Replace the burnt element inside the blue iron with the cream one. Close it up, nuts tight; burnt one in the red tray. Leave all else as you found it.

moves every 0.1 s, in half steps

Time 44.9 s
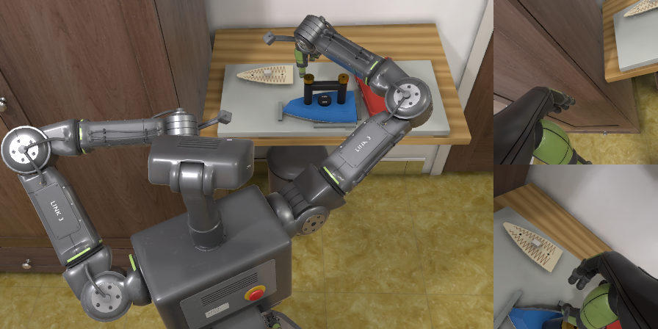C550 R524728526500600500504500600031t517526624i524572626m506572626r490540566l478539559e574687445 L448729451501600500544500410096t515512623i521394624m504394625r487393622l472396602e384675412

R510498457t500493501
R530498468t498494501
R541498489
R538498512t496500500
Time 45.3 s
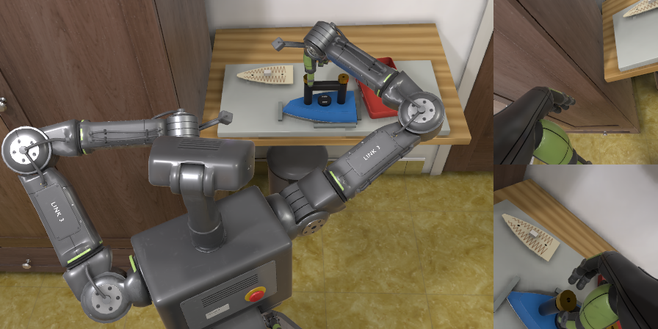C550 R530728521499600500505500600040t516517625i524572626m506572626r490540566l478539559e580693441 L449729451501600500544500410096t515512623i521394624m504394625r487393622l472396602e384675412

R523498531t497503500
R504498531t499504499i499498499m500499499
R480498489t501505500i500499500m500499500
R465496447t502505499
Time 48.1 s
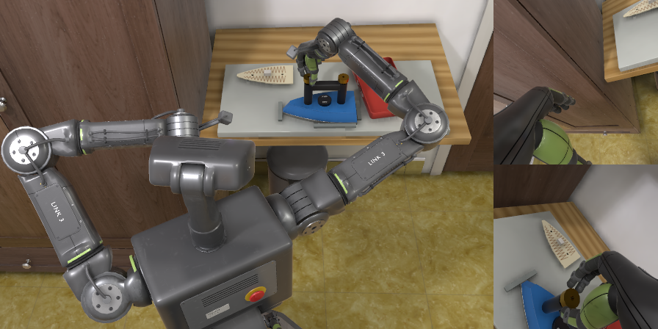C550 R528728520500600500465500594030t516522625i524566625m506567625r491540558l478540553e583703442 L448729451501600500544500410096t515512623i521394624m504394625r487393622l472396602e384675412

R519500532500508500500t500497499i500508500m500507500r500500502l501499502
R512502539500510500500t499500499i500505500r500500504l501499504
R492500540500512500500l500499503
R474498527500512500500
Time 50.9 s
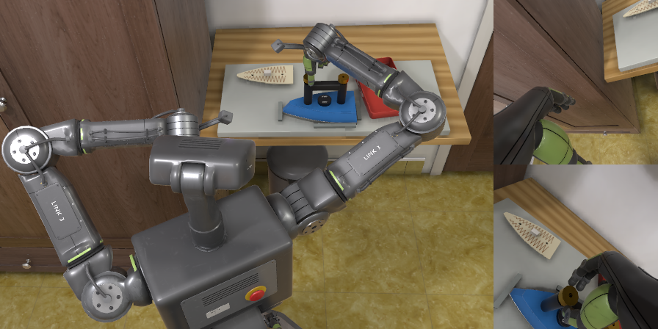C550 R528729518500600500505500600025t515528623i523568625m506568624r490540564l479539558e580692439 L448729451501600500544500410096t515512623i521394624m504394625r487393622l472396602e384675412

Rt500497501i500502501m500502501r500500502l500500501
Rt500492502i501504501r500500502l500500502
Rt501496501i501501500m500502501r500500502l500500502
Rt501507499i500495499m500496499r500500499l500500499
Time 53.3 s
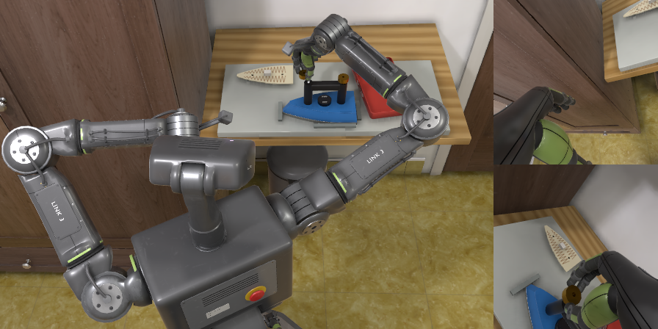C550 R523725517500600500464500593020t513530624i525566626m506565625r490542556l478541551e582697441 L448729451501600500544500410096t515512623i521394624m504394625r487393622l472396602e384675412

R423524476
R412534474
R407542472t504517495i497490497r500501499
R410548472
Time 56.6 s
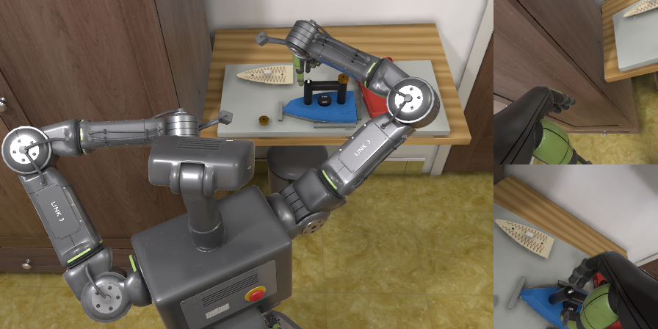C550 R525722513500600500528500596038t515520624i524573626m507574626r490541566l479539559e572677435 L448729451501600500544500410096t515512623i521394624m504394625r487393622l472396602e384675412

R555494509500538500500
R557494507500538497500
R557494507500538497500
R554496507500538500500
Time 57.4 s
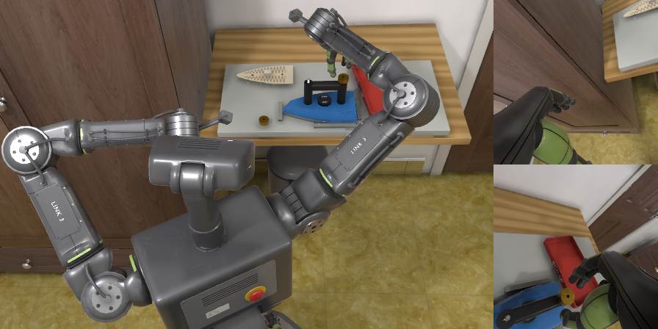C550 R549721517500600500575500567038t515520624i524573626m507574626r490541566l479539559e570674433 L448729451501600500544500410096t515512623i521394624m504394625r487393622l472396602e384675412

R521496504499516499500
R506498500
hold
hold
hold
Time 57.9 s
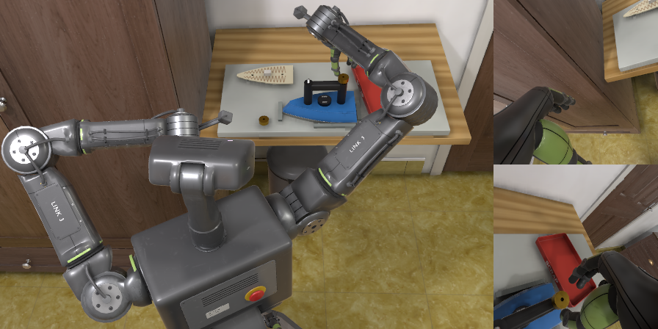C550 R551720517500600500578500563038t515520624i524573626m507574626r490541566l479539559e569674434 L448729451501600500544500410096t515512623i521394624m504394625r487393622l472396602e384675412

hold
R497498500
R496498502
hold
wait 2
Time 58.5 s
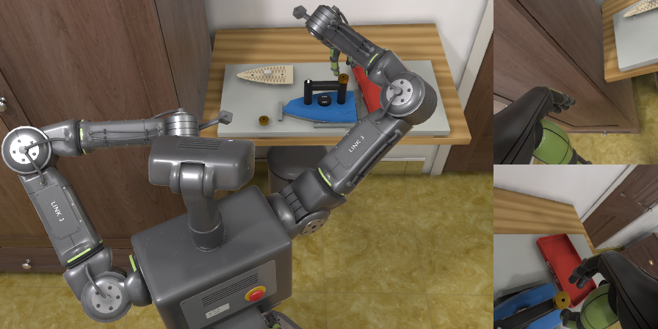C550 R551720517500600500578500563038t515520624i524573626m507574626r490541566l479539559e569674434 L448729451501600500544500410096t515512623i521394624m504394625r487393622l472396602e384675412

R499516499
R499536499
R499540499
R499534499
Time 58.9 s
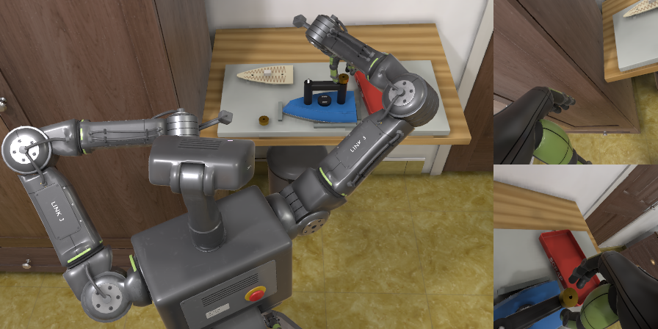C550 R551728517500600500578500563038t515520624i524573626m507574626r490541566l479539559e570676435 L448729451501600500544500410096t515512623i521394624m504394625r487393622l472396602e384675412

R499518499
R497506497
Re499496499
Rt500505500i500494500m500494500
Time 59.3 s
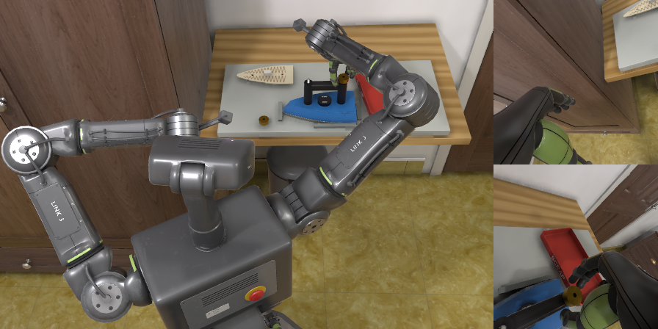C550 R551730517500600500578500563038t515520624i524573626m507573626r490541566l479539559e570676435 L448729451501600500544500410096t515512623i521394624m504394625r487393622l472396602e384675412

hold
Rt500505500i500494500m500494500
Rt500504500i500493500m500494500
Rt500504500i500494500m500494500
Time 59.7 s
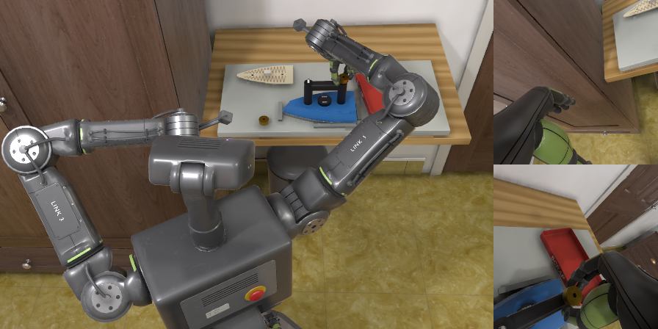C550 R551730517500600500578500563024t515526624i524565626m507566626r490541566l479539559e570676435 L448729451501600500544500410096t515512623i521394624m504394625r487393622l472396602e384675412

Rt500504500i500498499m500499499
Rt501511497i499493498m499494497r500500499l500501499
Rt502524492i498487496m499488495r500500497l500500498
R499496499500492500500t502528490i497484495m499485494l501500497
R499496499500454500500t501521493i498488496m500488495r500500497l501501497
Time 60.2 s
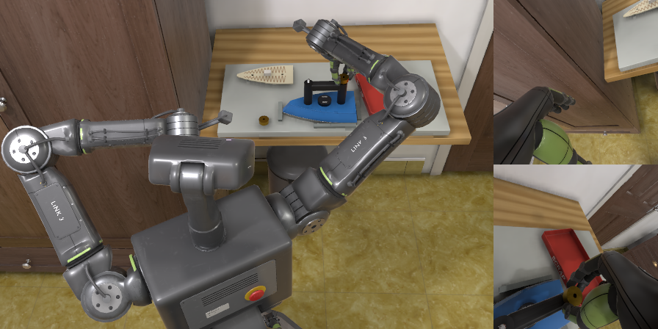C550 R551730517500600500573500568020t516529624i524563626m506564625r490540563l479539557e571676435 L448729451501600500544500410096t515512623i521394624m504394625r487393622l472396602e384675412

R500496497500412500500r500500497l501501497
R500496497500396500500r500500497e575592461
R501496499501396499500t502526490i497486495m499486494r500500497l500500498
R501496499501396499500t503530488i497485494m499485493l500500498
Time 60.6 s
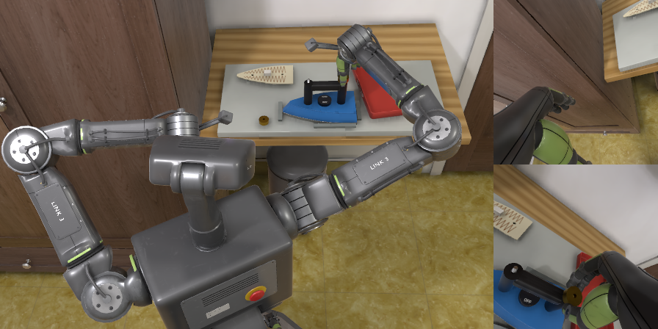C550 R551730517500600500505500600020t516528624i524563625m507564625r490540559l479540554e585694428 L448729451501600500544500410096t515512623i521394624m504394625r487393622l472396602e384675412

R501496499500400500500t503531487i497484494m499484493r500501497l500500498e530596518
R500496500500430500500l500501498
R500496500501470499500
Rr499501499l500501499
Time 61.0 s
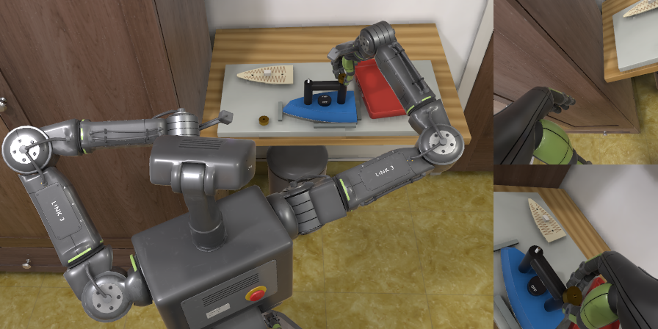C550 R551730517500600501464499593020t516529624i524563625m507564625r490541557l479541551e589708431 L449729451501600500544500410096t515512623i521394624m504394625r487393622l472396602e384675412

hold
Rt501526490i497486495m499487494r499501499l500501499
Rt501521492i498489496m499489495r500501499
hold
R501496499t501524492i498487496m499488495
Rt502527490i497486495m499486494
Rt502531488i497484494m499485493
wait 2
R501496501t501520493i498489496m500490496
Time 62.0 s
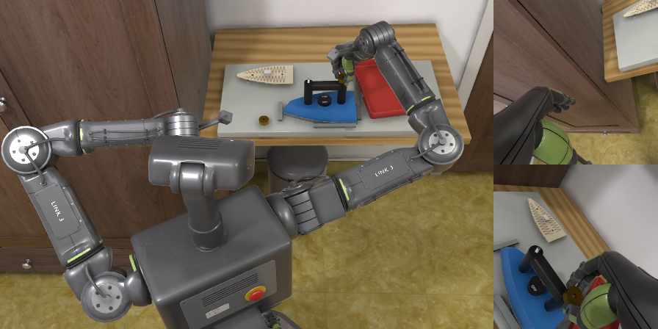C550 R551730517500600501464499593020t516529624i524563625m506564625r490543556l478542550e589707431 L448729451501600500544500410096t515512623i521394624m504394625r487393622l472396602e384675412

R500496503t500505499i499497499m500497499
R499496507t500499500i500502500m500501500
R499496513t500497500i500504500m500504500
R509498522500504500500t500496499i500508500m500507500r500500501l500500501
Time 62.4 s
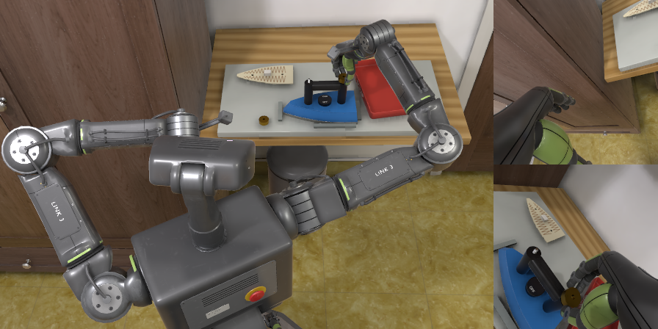C550 R551729518500600501464499593025t516524624i524564625m506565625r490543556l478542550e589708432 L448729451501600500544500410096t515512623i521394624m504394625r487393622l472396602e384675412

R516498532500508500500t499497499i500508500m500507500r500500503l500498503
R508498541500512500500r500499504l501497504
R491498541500512500500t499502500r500498507l500499504
R472498529500512500500r500499504l500500503
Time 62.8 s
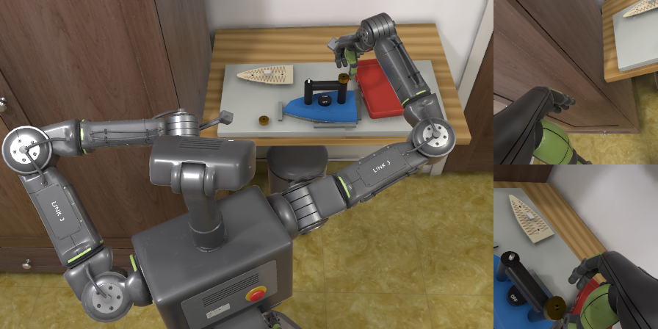C550 R554729526500600501470499596040t514517624i524572625m506572625r490542559l478539554e587710439 L449729451500600500544500410096t515512623i521394624m504394625r487393622l472396602e384675412

R459498511500512500500t502504500r500501503l500500502
R457498490500510500500t505504500r500500502l501500502
R465500470500512500500t507500501i499500500r500500502e506510494
R488500458500512500500t506495502l500500502
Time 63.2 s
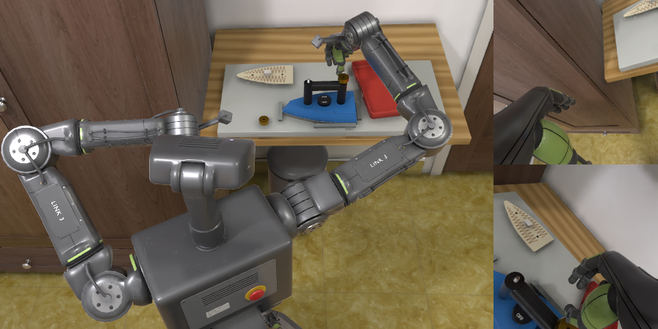C550 R547729527500600501478499598030t513528623i524573625m506572625r490541564l478540557e586706440 L448729451501600500544500410096t515512623i521394624m504394625r487393622l472396602e384675411

R509500456500512500500t503492502r500499501l500500502
R529500470499512501500t499491502r500499501
R542500485499512501500t497492501r500499501
R544500506499512499500t494495500l501499501
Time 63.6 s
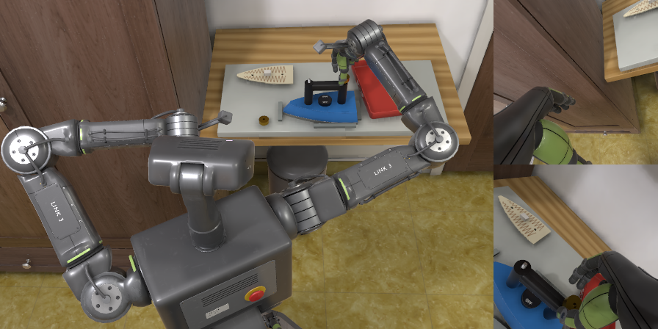C550 R550729520499600501487499599037t521520625i523573625m506572625r490540566l478540559e589710435 L448729451501600500544500410096t515512623i521394624m504394625r487393622l472396602e384675412

R532498525500510497500t494499500
R511498538499510499500t495502499
R494498538500512500500t497504499
R475500529500512500500t499506499
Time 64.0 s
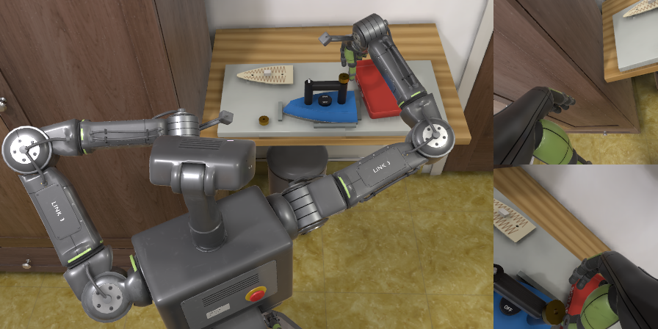C550 R555729527500600500497500600042t511516624i523573625m506572625r490540566l479539560e587710440 L449729451500600500544500410096t515512623i521394624m504394625r487393622l472396602e384675412

R459496514501510499500t502506500
R456496491500508500500t506505500
R464498471501508501500t508500501
R483500457500506500500t507494502
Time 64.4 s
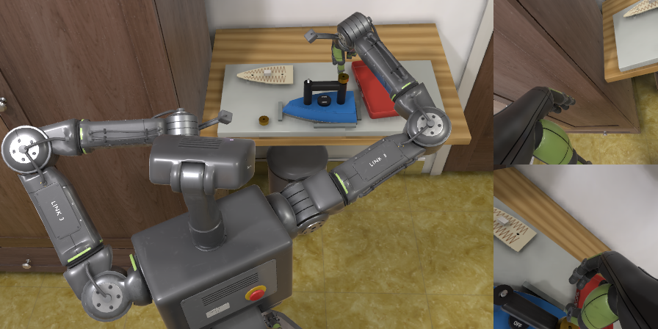C550 R548729527500600500504500600027t514530623i523573625m506572625r490540566l479539560e585705440 L448729451501600500544500410096t515512623i521394624m504394625r487393622l472396602e384675411

R506500453t504490502
R527498465t499489502
R538498484t496490501
R540498508t493494500e504512496
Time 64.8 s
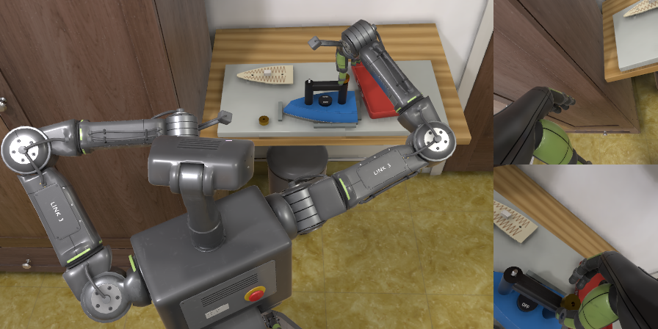C550 R552729520500600500505500600041t521517625i523573625m506572625r490540566l479539560e588712437 L448729451501600500544500410096t515512623i521394624m504394625r487393622l472396602e384675412

R530498526t493500499e498518514
R509500534t494504499e491506524
R492498534t497505500e488480519
R477496527t499506500
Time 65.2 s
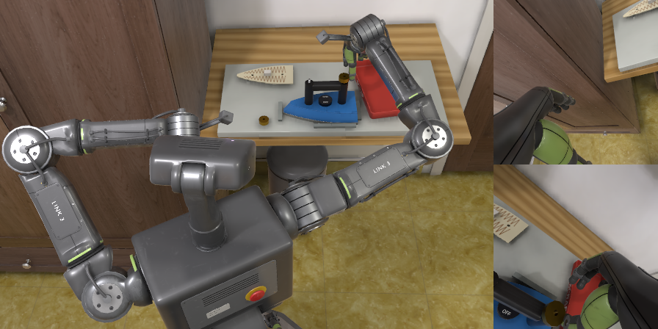C550 R556729526500600500505500600042t511515624i523573625m506572625r490540566l479539560e587712441 L449729451500600500544500410096t515512623i521394624m504394625r487393622l472396602e384675412

R459496514t502506500
R453498497t505505500
R460500475t507500500
R481500459t505496501
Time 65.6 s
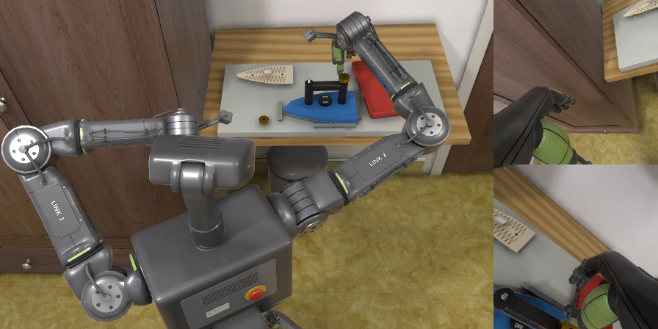C550 R549728528500600500504500600030t513527623i523573625m506572625r490540566l479539560e585706441 L448729451501600500544500410096t515512623i521394624m504394625r487393622l472396602e384675412

R505500457t503494501e517552491
R519498466t500494501e515542487
R532500481t497495500
R540500499t496498500
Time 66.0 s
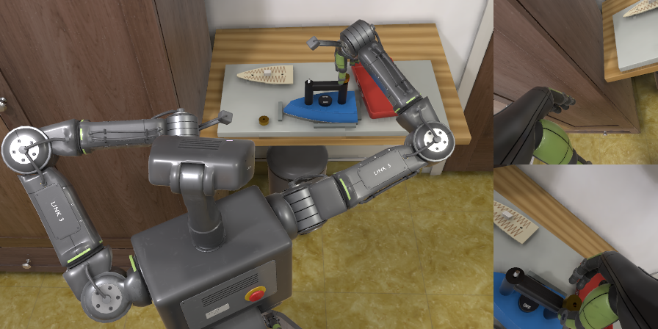C550 R551728520500600500505500600040t519518625i523573625m506572625r490540566l479539560e588714438 L448729451501600500544500410096t515512623i521394624m504394625r487393622l472396602e384675412

R533498520t496501500e500494497
R519498535t497504500e493500516
R498500537t499504500e486488526
R481498534t501504500
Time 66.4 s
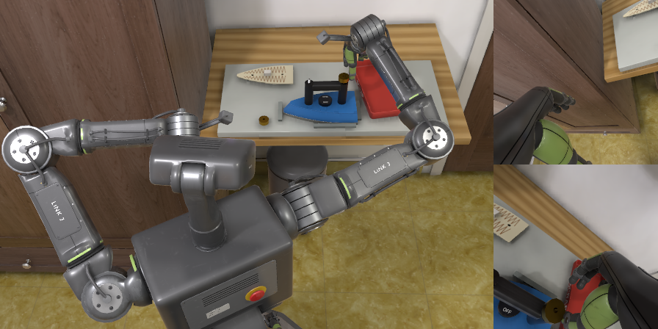C550 R556729526500600500505500600039t512518625i523573625m506572625r490540566l479539560e587712440 L449729451500600500544500410096t515512623i521394624m504394625r487393622l472396602e384675412

R462498519t503504500
R453498500t503502500
R460498478t504498500
R475498462
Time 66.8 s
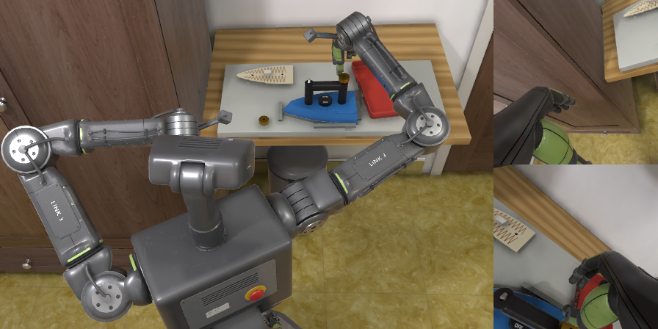C550 R548729527500600500505500600031t516526624i523573625m506572625r490540566l479539560e585706441 L448729451501600500544500410096t515512623i521394624m504394625r487393622l472396602e384675412

R502498458t501494500e517542488
R520496461t499495500e518534478
R535498478e515516473
R542498499t496499500e509502479
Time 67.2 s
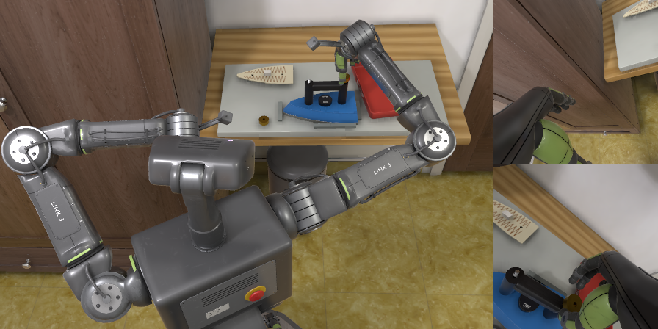C550 R551729520500600500505500600040t518517624i523573625m506572625r490540566l479539560e588712437 L448729451501600500544500410096t515512623i521394624m504394625r487393622l472396602e384675412

R534498522t496502500e499496501
R516498538t498504500e491498521
R492498540t499504500
R474498533t501504500
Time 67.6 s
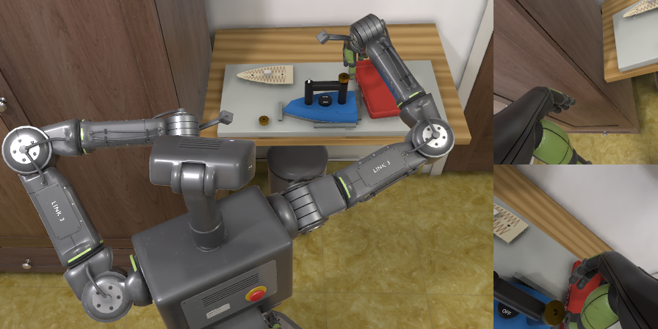C550 R556729526500600500504500600038t512520624i523573625m506572625r490540566l479539560e587710440 L449729451500600500544500410096t515512623i521394624m504394625r487393622l472396602e384675412

R459498514t503502500
R455496493
R465498473t504497501
R483498457t503494501
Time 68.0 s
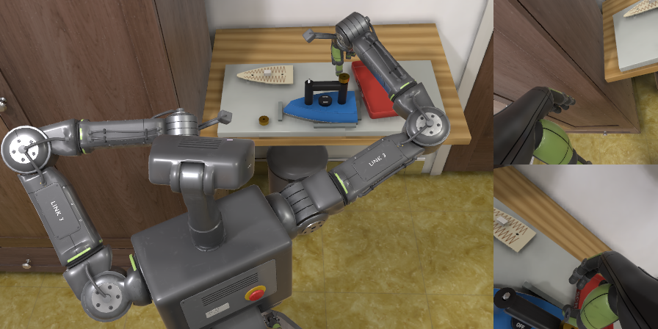C550 R548729528500600500504500600031t515526624i523573625m506572625r490540566l479539560e585706441 L448729451501600500544500410096t515512623i521394624m504394625r487393622l472396602e384675411

R507498457t500494501e518546487
R526496467t498495501e518528476
R538498486t497497500
R540498508
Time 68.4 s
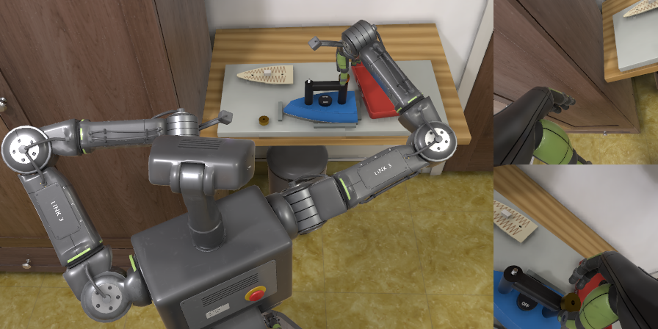C550 R552728520500600500505500600041t517516625i523573625m506572625r490540566l479539560e588712437 L448729451501600500544500410096t515512623i521394624m504394625r487393622l472396602e384675412

R528498529t497503499
R509500539t499504500
R487500537t500505500
R469498526t502505500i500499500m500499500
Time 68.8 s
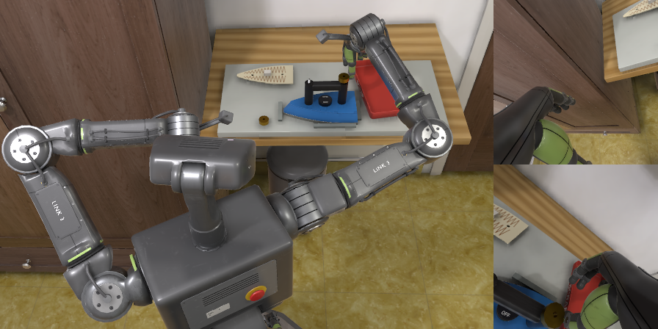C550 R556729526500600500505500600039t512519624i523573625m506572625r490540566l479539560e586711441 L449729451500600500544500410096t515512623i521394624m504394625r487393622l472396602e384675412

R471498489t503505500i500497500m500497500l500500499e497516511
R482498452t503499500i500499500m500499500e505608530
R489500434t504496501m500499500e487652548
R492504445t503495503i500496500m500495500e477614544
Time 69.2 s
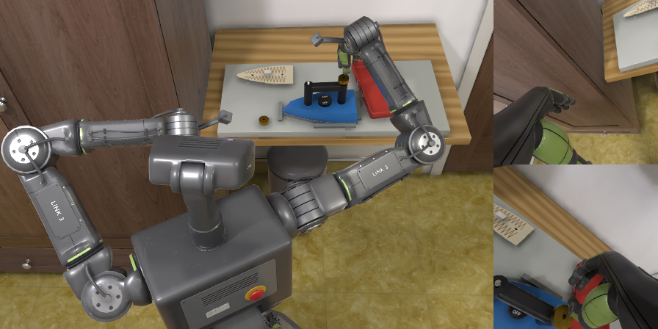C550 R552727521499600502505499600015t513541620i523571625m506571625r490540566l479539559e585726447 L448729451501600500544500410096t515512623i521394624m504394625r487393622l472396602e384675412

R492510470t502491505m500495500e485556522
Rt502489505i500496500m500495500
Rt503492504i500496500m500495500
Rt503494503i500496500m500495500
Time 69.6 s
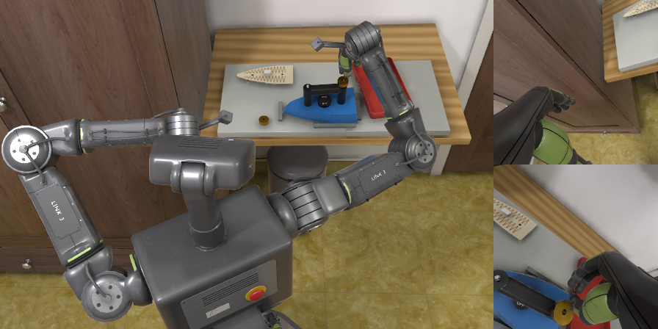C550 R552728518500600500505500600006t512544621i523566625m506564625r490540566l479539559e584731449 L448729451501600500544500410096t515512623i521394624m504394625r487393622l472396602e384675412

Rt503494504i500495500m500495500
Rt503494504i500495500m500495500
R493504496t503494504i500495500m500495500
Rt503496503i500495500m500495500
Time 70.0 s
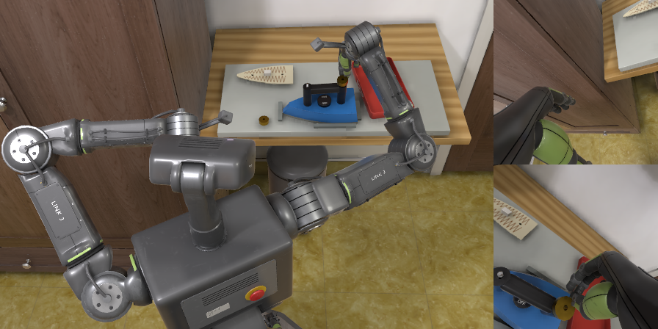C550 R552728518500600500505500600000t512548622i523560625m506559626r490540566l479539559e584731449 L448729451501600500544500410096t515512623i521394624m504394625r487393622l472396602e384675412

Rt503495503i500495500m500494499
R490502496500470500500i500495500m500493499
R490500496500426500500i500495500m500492499
R494498497500428500500t503496501i500499499m500496498
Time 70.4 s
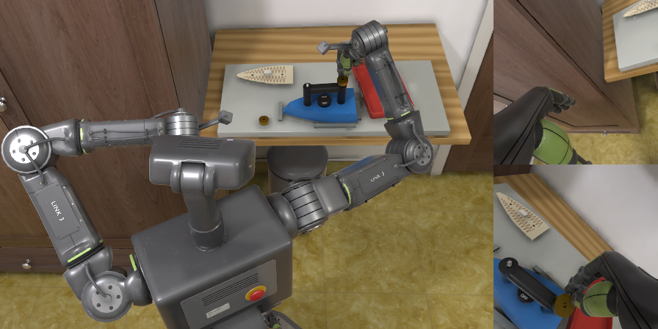C550 R552728518499600500480500598000t512548623i524554626m507557628r490540566l479539559e582735450 L448729451501600500544500410096t515512623i521394624m504394625r487393622l472396602e384675412

R496496496501464499500t504503499i499496498m499493496r500500499
R494494494501490499500t504510496i499493497m499490494r500500497l500501498
Rt505515493i498490497m499488494l501500497
Rr500500497l501501497
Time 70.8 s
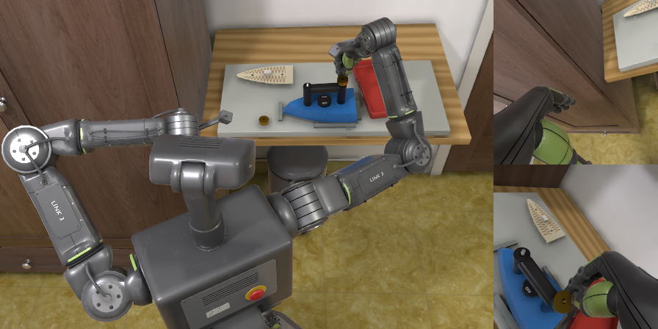C550 R552728518500600500464500593000t513549622i524551625m506556626r490540564l479539557e582735451 L448729451501600500544500410096t515512623i521394624m504394625r487393622l472396602e384675411

Rt505514494i498493497r500500497l501501498
R496494496t505514494m499488494r500500497l500500498
R497494500t504515495m499487494r500500497l500500498
R500494506t504515494r500500497l500500498
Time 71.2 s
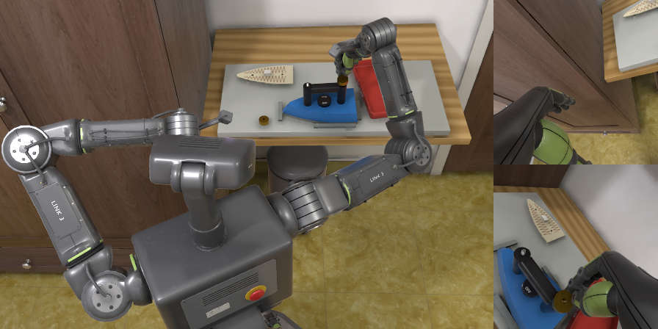C550 R552728518500600500464500593000t512550622i524551625m506556627r490540560l479540554e582735451 L448729451501600500544500410096t515512623i521394624m504394625r487393622l472396602e384675412

R500492511r500501497l500501498
R502492513l500501498
R503492514
R503492514r499501499l500501499e512462481
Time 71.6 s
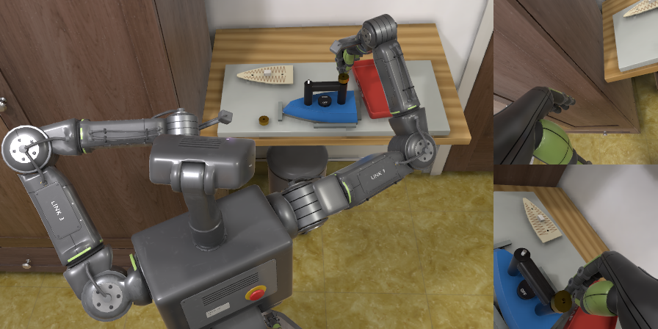C550 R553728522500600500464500593000t513551622i524552625m506556627r490541557l479541552e584730449 L448729451501600500544500410096t515512623i521394624m504394625r487393622l472396602e384675411

R503484511l500501499
R503476508t504513493r500501499
R500466500r500502499
R493460490r500501499
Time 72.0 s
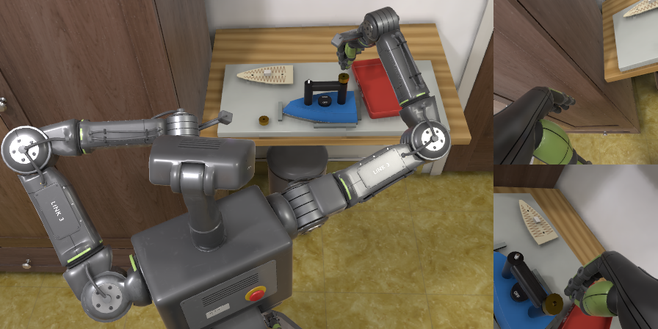C550 R554725523500600500464500593000t513550622i524551625m506555627r490542556l478542551e587714442 L448729451501600500544500410096t515512623i521394624m504394625r487393622l472396602e384675412

R488468478t503509496i498496498m500491495r500500501l500500501
R486484465t502493500i501507500m500503497r500499504l501499504
R489494471t502476502i501516501m500514498r500498508l501498506
Rt502473502i500516501m500515499r500499505l501498506
